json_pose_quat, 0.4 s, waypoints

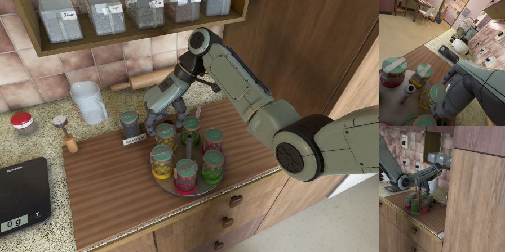R 639 126 118, -1 1 -100, 11 99 0, 41, tips 19 15 148, 20 95 150, 8 54 76, -13 52 67. Base. Camera 185 336 654, 58 -38 -73, -51 -86 4
{"arm": {"position": [0.639, 0.126, 0.118], "rotation": [0.004, -0.055, -0.999, -0.002], "gripper": 0.041, "thumb": [0.019, 0.015, 0.148], "index": [0.020, 0.095, 0.150], "middle": [0.008, 0.054, 0.076], "ring": [-0.013, 0.052, 0.067]}, "base": [0.000, 0.000, 0.000]}

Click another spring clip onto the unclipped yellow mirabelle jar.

{"arm": {"position": [0.643, 0.103, 0.147], "rotation": [0.001, -0.105, -0.994, 0.002], "gripper": 0.049, "thumb": [0.020, 0.008, 0.148], "index": [0.020, 0.102, 0.150], "middle": [0.008, 0.053, 0.082], "ring": [-0.013, 0.050, 0.073]}}
